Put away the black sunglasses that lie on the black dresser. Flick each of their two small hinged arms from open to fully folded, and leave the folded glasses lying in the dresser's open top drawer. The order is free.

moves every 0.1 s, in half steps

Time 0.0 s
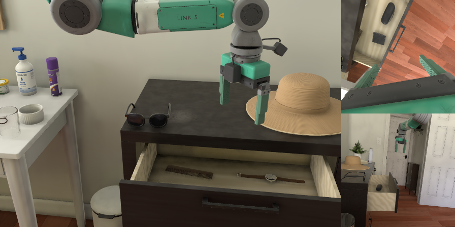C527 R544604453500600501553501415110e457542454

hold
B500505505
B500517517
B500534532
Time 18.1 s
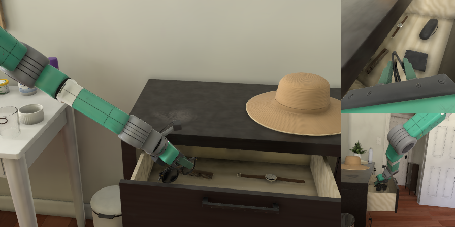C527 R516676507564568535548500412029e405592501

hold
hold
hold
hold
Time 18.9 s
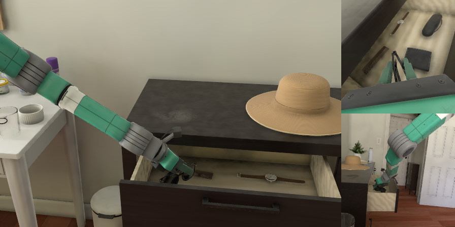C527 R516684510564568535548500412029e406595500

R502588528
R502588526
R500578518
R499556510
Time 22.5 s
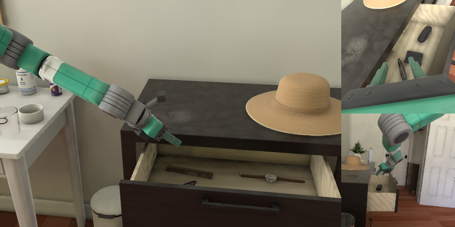C527 R505652505564568535548500412056e391583514

done
